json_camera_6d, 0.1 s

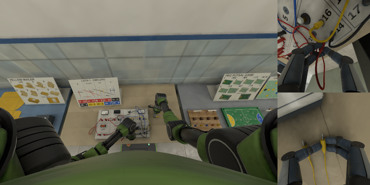R 162 192 1060, -1 39 92, 23 -90 38, 8, tips 0 -13 126, 12 12 131, -12 12 130. L -100 354 894, -33 37 87, 54 83 -15, 0, tips 0 6 143, 12 -12 145, -12 -1 143. Base. Head 0 62. Camera 1024, 0 -47 -88
{"right": {"position": [0.162, 0.192, 1.060], "rotation": [-0.974, -0.213, 0.077, 0.226, -0.896, 0.381], "gripper": 0.008, "thumb": [0.000, -0.013, 0.126], "index": [0.012, 0.012, 0.131], "middle": [-0.012, 0.012, 0.130]}, "left": {"position": [-0.100, 0.354, 0.894], "rotation": [0.775, -0.421, 0.471, 0.540, 0.829, -0.147], "gripper": 0.000, "thumb": [0.000, 0.006, 0.143], "index": [0.012, -0.012, 0.145], "middle": [-0.012, -0.001, 0.143]}, "base": [0.000, 0.000, 0.000], "head": [0.000, 1.082]}

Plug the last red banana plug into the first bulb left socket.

{"right": {"position": [0.163, 0.187, 1.050], "rotation": [-0.974, -0.213, 0.076, 0.226, -0.897, 0.379], "gripper": 0.000, "thumb": [0.000, -0.009, 0.126], "index": [0.012, 0.009, 0.128], "middle": [-0.012, 0.009, 0.128]}, "left": {"position": [-0.100, 0.359, 0.900], "rotation": [0.775, -0.419, 0.473, 0.539, 0.829, -0.150], "gripper": 0.000, "thumb": [0.000, -0.011, 0.134], "index": [0.012, 0.012, 0.133], "middle": [-0.012, 0.008, 0.138]}, "base": [0.000, 0.000, 0.000], "head": [-0.001, 1.082]}
